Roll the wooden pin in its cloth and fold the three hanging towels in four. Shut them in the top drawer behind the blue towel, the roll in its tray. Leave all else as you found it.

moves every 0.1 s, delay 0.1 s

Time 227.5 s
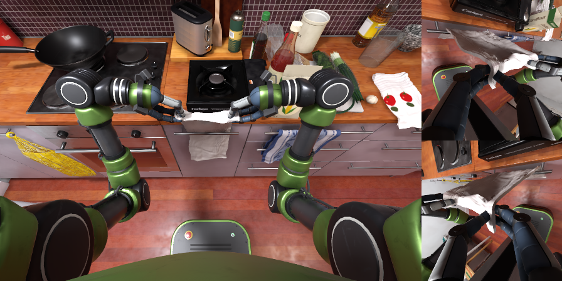C560 R519608336438577515578561511000t500493646i512503648m488505647e561650285 L478608337563577513578438489000t500508646i512498647m488496647e438650287 E500560

R501474499e500474500 L500474499e500474500
R501475498e500474499 L500474499e500474500
R500473498e500473500 L500473499e500473501
R500473498e500473500 L500474499e500473500
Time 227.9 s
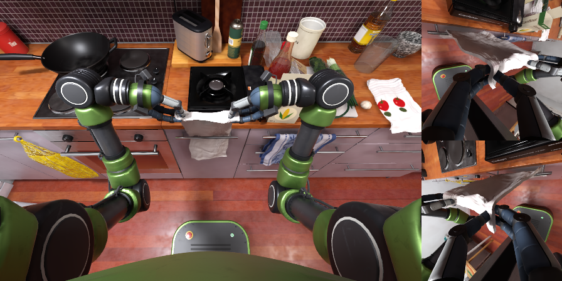C560 R519608336438577514578561511000t500493646i512503648m488505647e561650285 L478608338563577513578438488000t500508646i512498647m488496647e438650287 E500560

R500472499e500473501 L500473498e500473500
R500472499e500473501 L500472498e500473501
R500472499e500473501 L500472499e500473501
R500473499e500473501 L500472499e500473501
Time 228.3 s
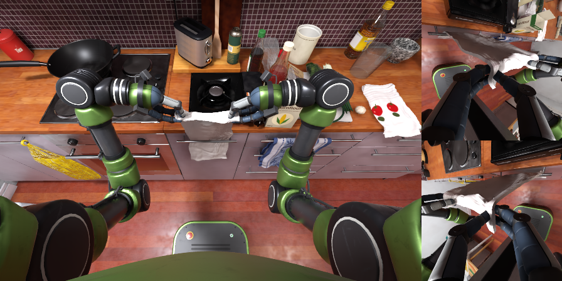C560 R519608336438577515578561511000t500493646i512503648m488505647e561649285 L478608337563577513578438489000t500508646i512498647m488496647e438649287 E500560

R500473499e500473500 L500473499e500473500
R500473499e500473500 L500473499e500473500
R500473499e500473500 L500473499e500473500
R500473499e500473500 L500473499e500473500
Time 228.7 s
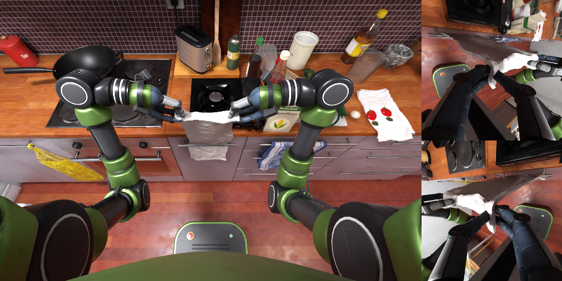C560 R519608336438577515578561511000t500493646i512503648m488505647e561650285 L478608337563577513578438488000t500508646i512498647m488496647e438650287 E500560

R500473499e500473500 L500473498e500473500
R500473498e500473500 L500473498e500473500
R500473498e500473501 L500473498e500473501
R501473498e500474501 L500473499e500474501
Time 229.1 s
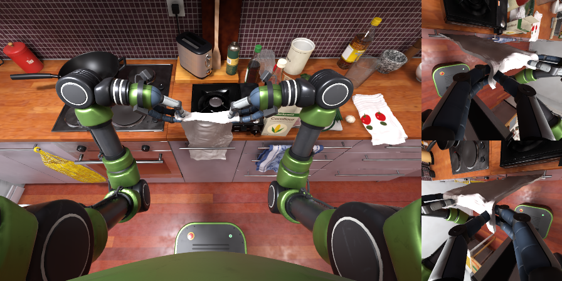C560 R519608336438577514578561511000t500493646i512503648m488505647e561651285 L478608337563577513578438489000t500508646i512498647m488496647e438650287 E500560

R501475499e500475499 L500475499e500475499
R500479499e500476496 L500479499e501476496
R500483499e499479495 L500483499e501480495
R500487499e499485496 L500487499e501485497
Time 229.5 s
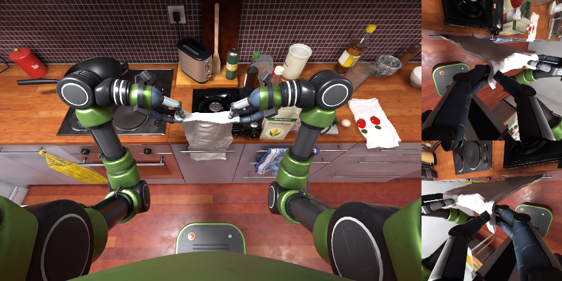C560 R519609336438577514578561511000t500493646i512503648m488505647e561651284 L478609337563577513578438489000t500508646i512498647m488496647e438650287 E500560

Re500491499 L500491499e500491499
R500496499
hold
hold
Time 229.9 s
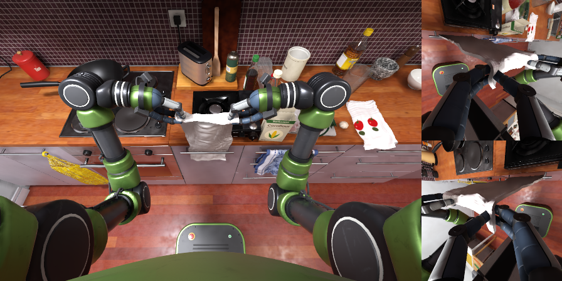C560 R519610336438577515578561511000t500493646i512503648m488505647e561650283 L478610338563577513578438489000t500508646i512498647m488496647e438650286 E500560

R500498498
hold
L500499498
hold
hold
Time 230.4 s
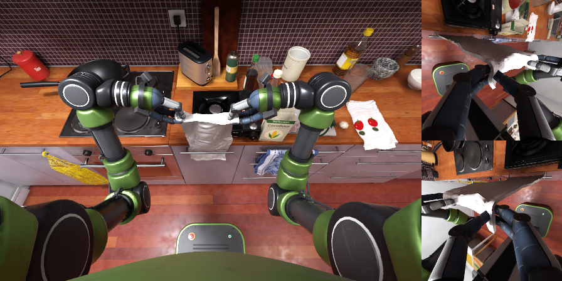C560 R519610336438577515578561511000t500493646i512503648m488505647e561650283 L478610337563577513578438489000t500508646i512498647m488496647e438650286 E500560

R500495499e500495501 L500495499e500496501
R500489499e500489501 L500489499e500489501
R500480499e500481501 L500480498e500481501
R500473498e501475503 L500473498e500475503
R500468498e501471506 L500468498e499471506
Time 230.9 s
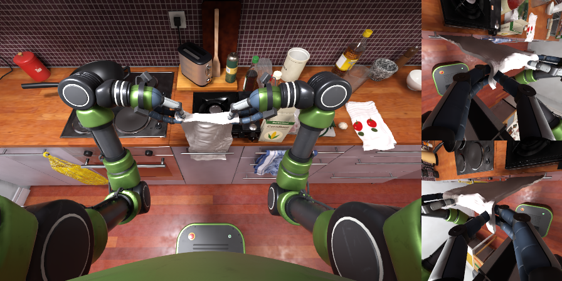C560 R519610336438577514578561511000t500493646i512503648m488505647e561650283 L478609337563577513578438489000t500508646i512498647m488496647e438649286 E500560

R501468498e501471506 L500468499e499471506
R501470499e501472504 L501470499e499472504
R500472499e500473502 L501472499e500473502
R500473499e500473501 L500473498e500474500
